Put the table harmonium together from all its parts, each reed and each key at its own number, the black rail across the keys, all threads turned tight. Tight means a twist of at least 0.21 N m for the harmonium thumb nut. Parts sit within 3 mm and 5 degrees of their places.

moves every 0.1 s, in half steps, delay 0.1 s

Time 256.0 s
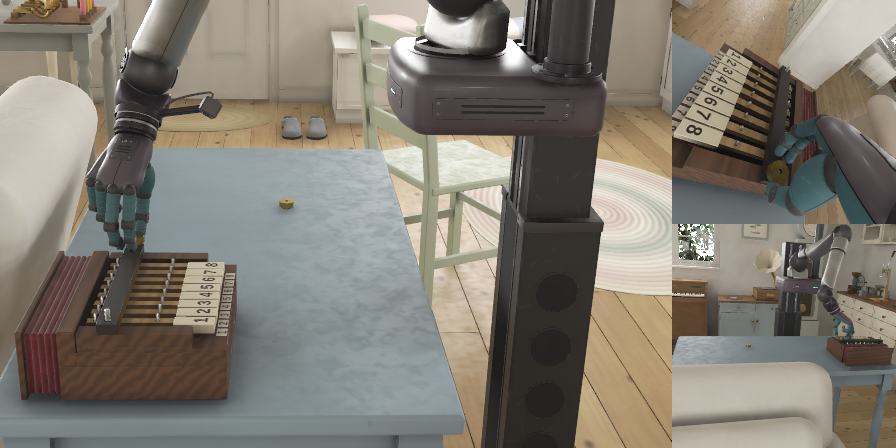C521 R433633573499600500489500401032t515523624i524570625m506569625r490541566l478539559e474510573

R501500508502342497500
R502498507502344497500
R501498506501344498500
R500498503501348498500t500504500i500496500m500496500
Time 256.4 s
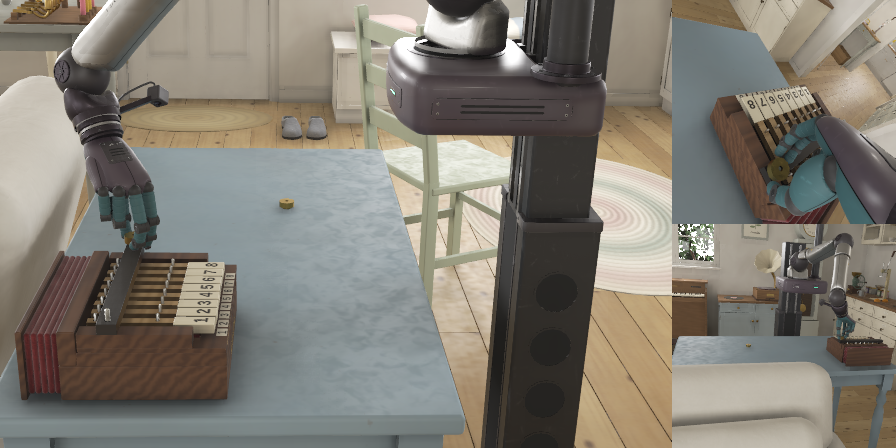C521 R433634574499600500566501425031t515524624i524570625m506569625r490541566l478539559e470520571

R500498503501368498500
R500498500501394498500t500504500i500496500
R500498503501430498500t500503500i500495500m500496500
Rt500503500i500499500
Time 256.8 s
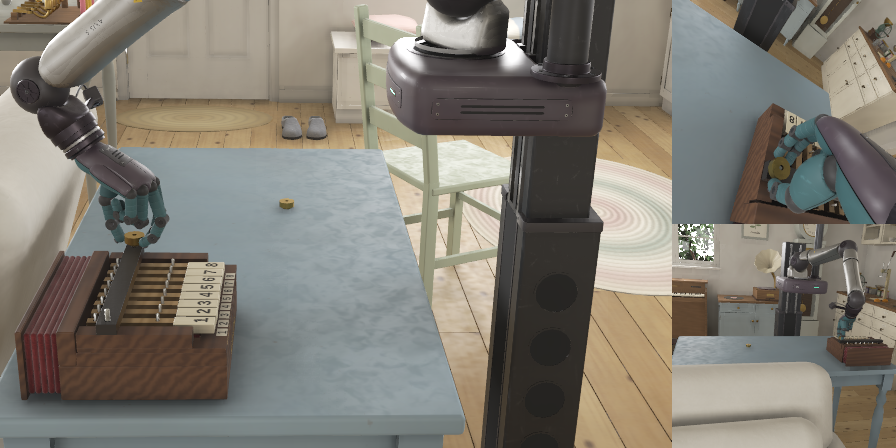C521 R433634574500600500599500488024t515527624i524567625m506566625r490541566l478539559e472527564

Rt500499500m500501500
Rt500508498i499495499m500498499r500500499l501500499
Rt501516495i499490497m500493497r500500497l501500497
Rt502521493i498488496m500490496
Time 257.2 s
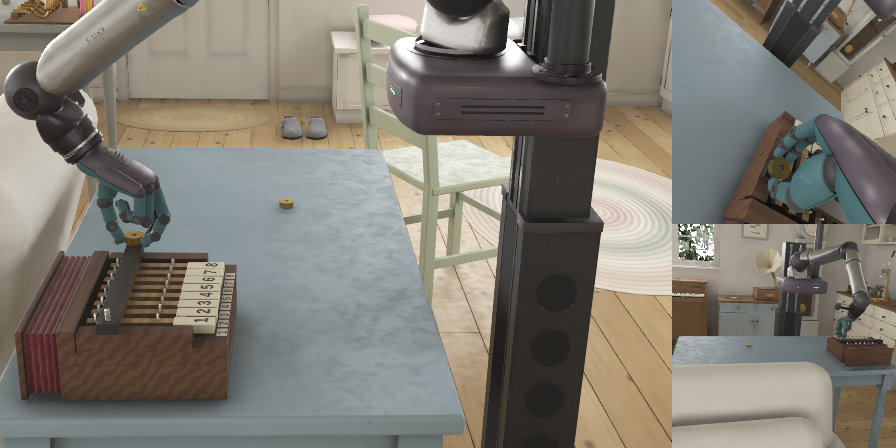C521 R433633574500600501600500504023t515528624i524567626m506565625r490541566l478539559e474528561

R502498501500504500500r500500497
R502498501499522502500t502520493i498488496m500490496r500500497l501500498
R502498501499550502500i498488497l501501498
R500498503499586502500r500500497l500500498
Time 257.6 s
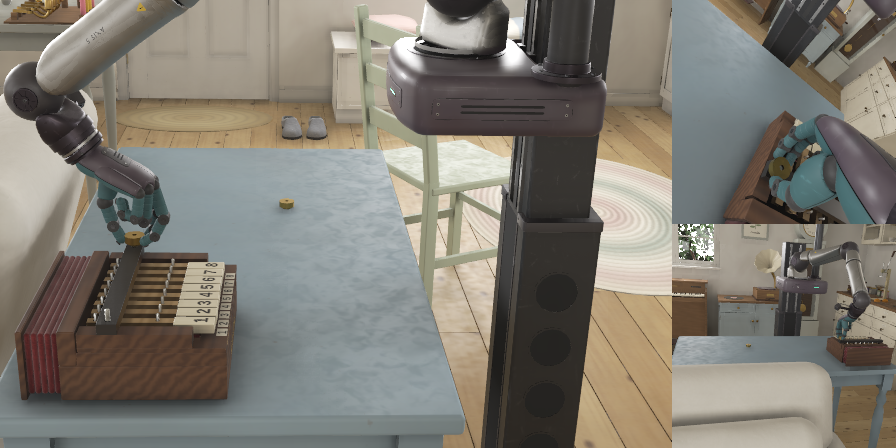C521 R433634574500600501600500504019t515531623i524565625m506564624r490541562l479539556e473528561

R500498503499618502500l500500498
R500498503500640500500r500501497l500500498
R502498504500652500500
R502498501499656502500
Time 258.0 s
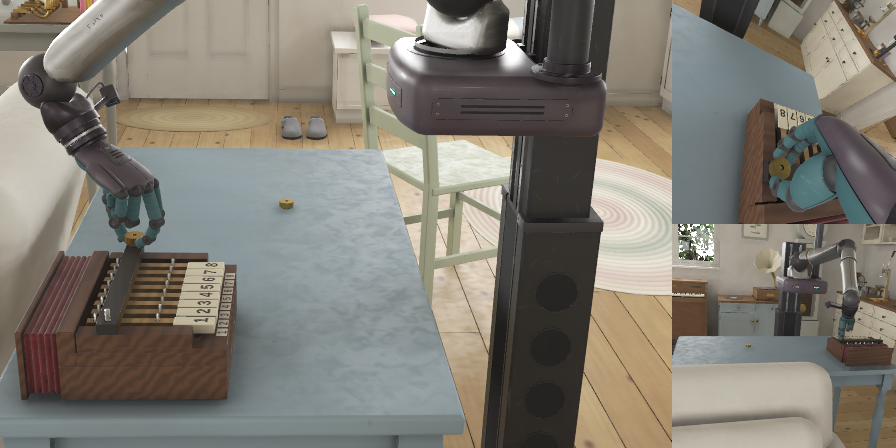C521 R433634575500600501588501453018t515531623i524565626m506564624r490541559l479540553e471524568

R502498501499658502500t503519494r499501498l500501499
R502498501499658502500
R503498502499658502500
R500498503499656502500t502519494i498490496m500493497r500501499l500501499
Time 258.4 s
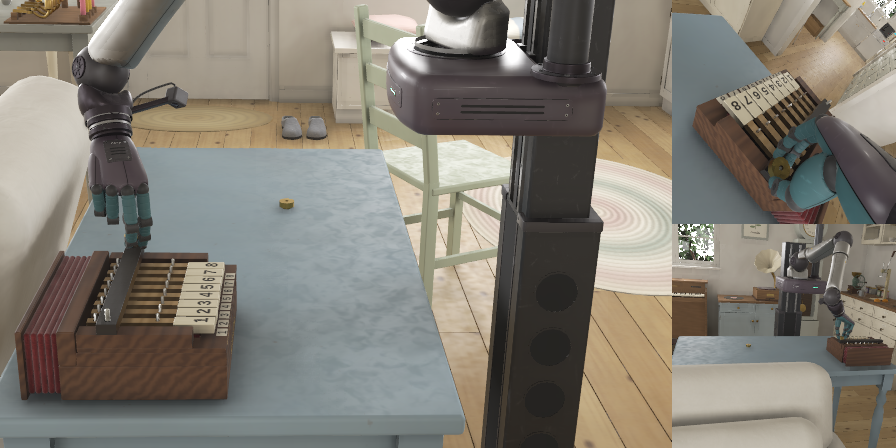C521 R433634574500600501525501403019t516530624i524564626m506563624r490542557l479541552e472515573

R502498501499656502500t501518494i498490497m500494498e538440487
R502498501499656502500i498491497
R503498502500656500500e557462441
R503498502500656500500
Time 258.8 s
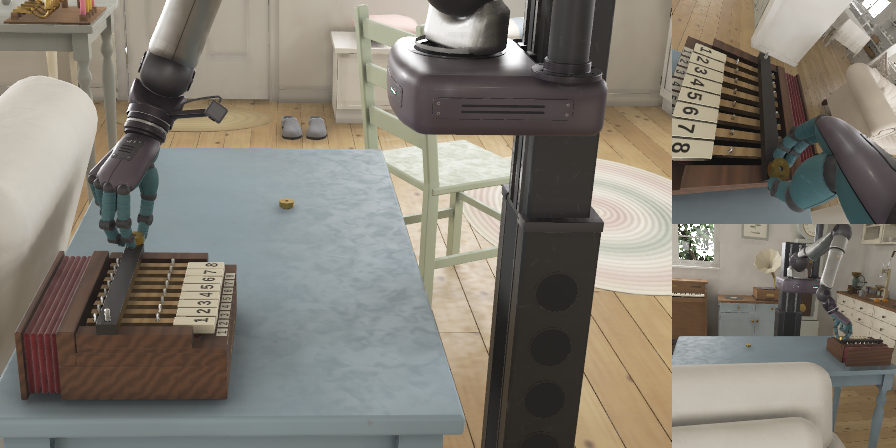C521 R433634574500600500446500416019t516529624i524564625m506562624r490543556l478542551e477505572

R503498502500656500500t502520494e590498380
R503498502502656501500
R503498502502656501500
R503498502502658501500
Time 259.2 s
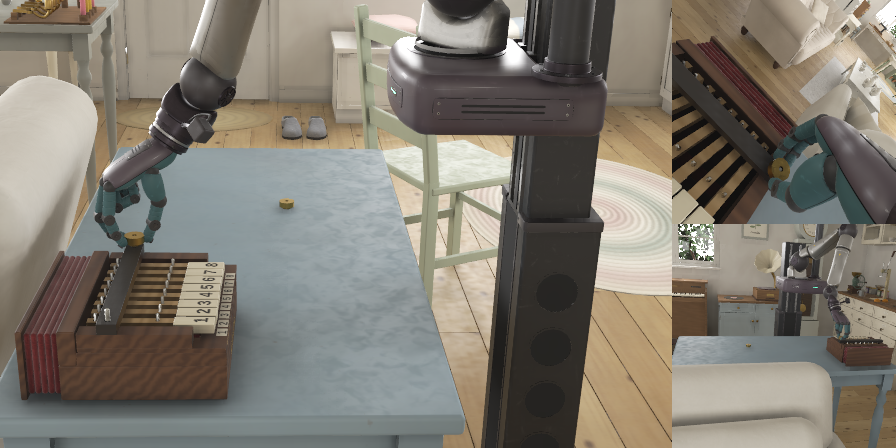C521 R433634575501600500402501482019t515529624i524564625m506562624r490543556l478542551e488503558

R503498500500658503500
R502498497500656503500e622624370
R501498493500656503500t502519494m500498499
R499498492502656504500
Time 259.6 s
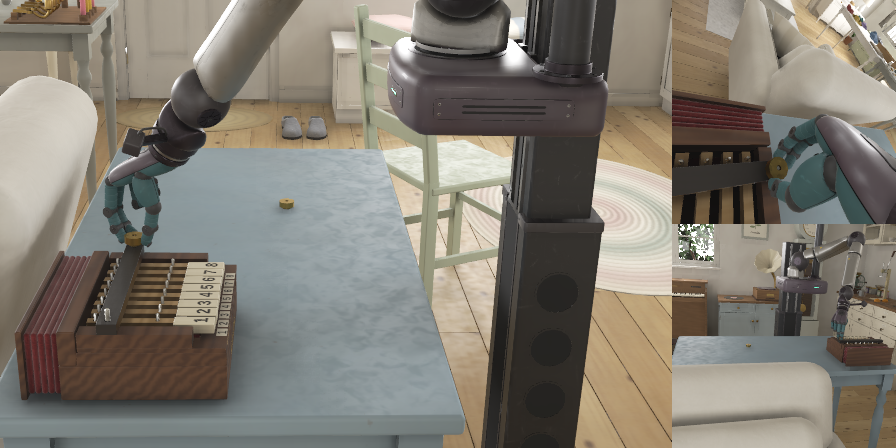C521 R434634575501600500420501560018t515529624i523563625m506560624r490543556l478542551e507514536

R498498493503652502500t502514496i499494498
R497496495503632502500t502505499i500498500m500499500
R497496498503602500500t502498500i500501500m500500499
R496496499503546500500t502496500i500503500m500502500
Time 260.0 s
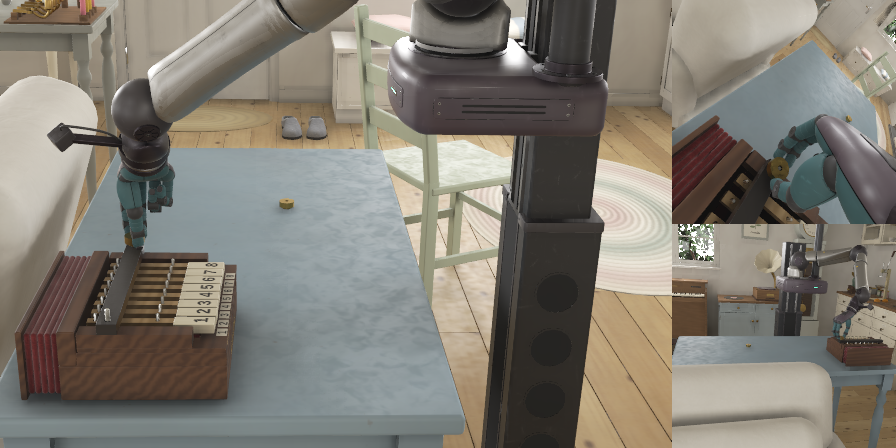C521 R434634575500600499488501599019t513529624i524564625m506562624r490543556l478542551e510531529

R497498500501488498500t502495500i500505500m500503500
R497498500500428500500i500504500
R502498501500386500500i500502500m500502500
R502498501500360500500
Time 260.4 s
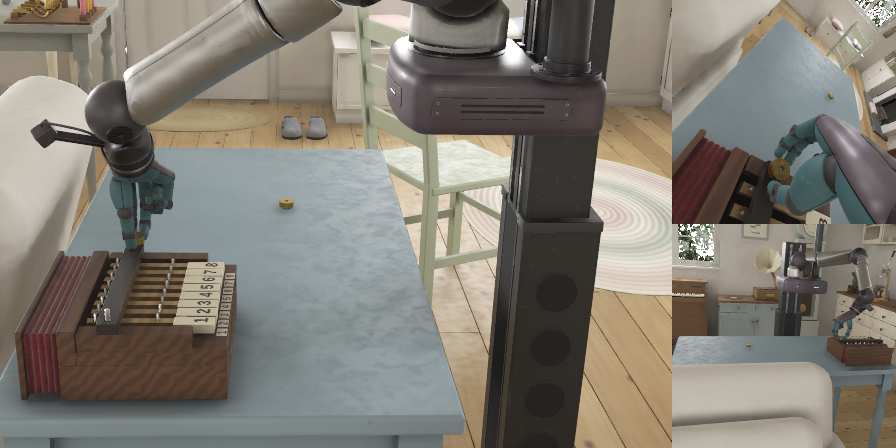C521 R433634574500600500498500600028t515524624i524568625m506565624r490543556l478542551e508532530

R503498502502348501500
R502498504502342501500
R502498504502340501500m500502500r500500503l500500503
R502496501502340501500i500501500m500503500r500499504l500499503e374384642
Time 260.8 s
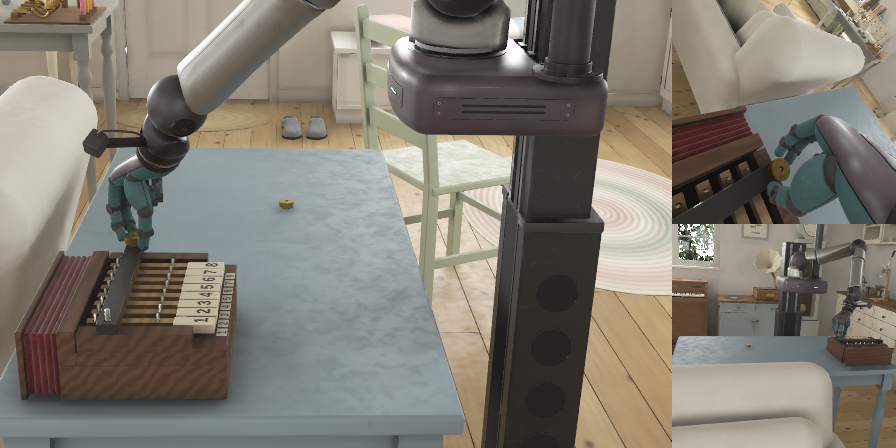C521 R433634575501600500431501573029t515523624i524569625m506566624r490543556l478542551e511519532

R501494496499340502500m500503501r500498507l501498506e365406663
R502494491496342502500r500499504l500499503
R505494491494344501500r500501503l500500503e382458667
R505496494494346501500r500500502l500500502e399480655
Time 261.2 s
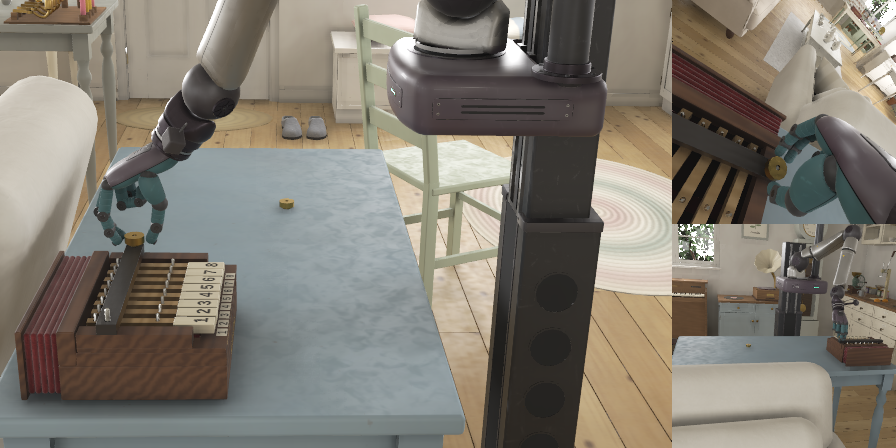C521 R433634576501600503400501499031t515523624i524570625m506569625r490541562l478540556e492504554

R502496497496348499500r500500502e418500629
R503496500496346499500
R503498505497346498500r500499501l501500501e445536566
R504500508500344497500t500501500r500499501
